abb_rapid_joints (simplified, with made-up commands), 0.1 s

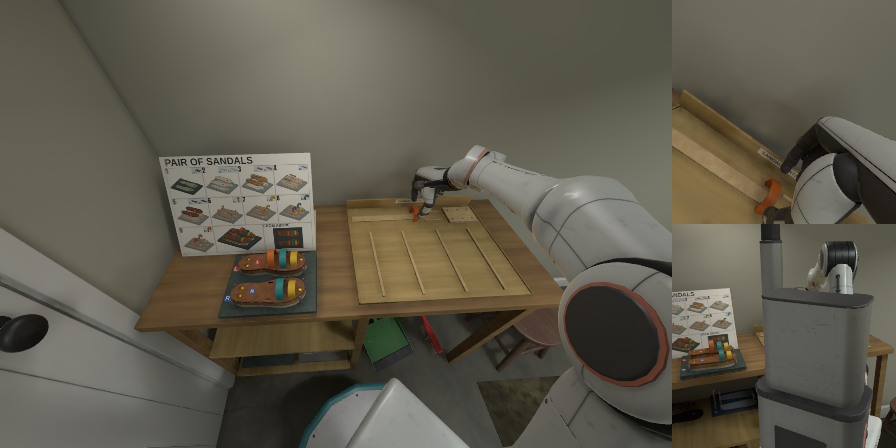R joints -30 18 94 14 33 -41, 622 403 872, 7 7 -100, 69 72 10, 34, tips 21 28 177, 22 105 178, 8 62 106, -14 57 94, -31 55 85. Torso joints 318. Base. Head 43 46. Camera 0 212 1386, 51 47 -72, 68 -73 0
MoveAbsJ [-30.3,17.6,93.9,14.5,33.3,-40.8], v10, fine, tool0;
g_MoveTo 34.2;
Set_thumb [21.2,27.9,176.8];
Set_index [21.7,104.6,178.1];
Set_middle [8.4,62.2,105.8];
Set_ring [-14.2,56.8,94.1];
Set_little [-30.6,55.3,84.8];
Set_torso [318.3];
Set_base [0.0,0.0,0.0];
Set_head [43.0,46.1];

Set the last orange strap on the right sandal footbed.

MoveAbsJ [-30.7,18.3,94.5,13.3,32.0,-38.3], v60, fine, tool0;
g_MoveTo 34.0;
Set_thumb [21.4,27.6,176.9];
Set_index [21.4,104.7,178.1];
Set_middle [8.3,62.3,105.8];
Set_ring [-14.3,57.0,93.8];
Set_little [-30.2,55.2,84.8];
Set_base [0.0,0.1,0.0];
